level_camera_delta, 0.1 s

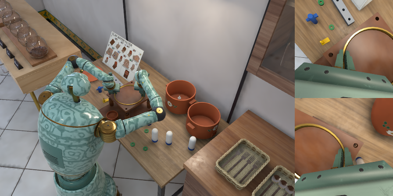R -45 1273 1267, 3 99 16, 98 0 -19, 7. L -253 1274 1297, 8 91 41, 98 -1 -17, 7. Base. Camera 1429, -1 72 70, 100 1 0

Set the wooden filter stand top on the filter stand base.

R499499500500498500493 L500498500500499500494 B500500500
